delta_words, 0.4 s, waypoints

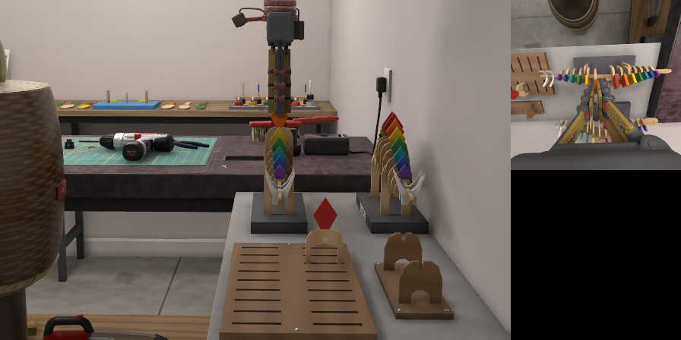R 48 159 1499, 0 100 0, 1 0 100, 5. Camera 382, 0 19 98, 100 0 0

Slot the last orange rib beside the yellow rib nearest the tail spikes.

R down 6 away 1 tipleft 1 close 5
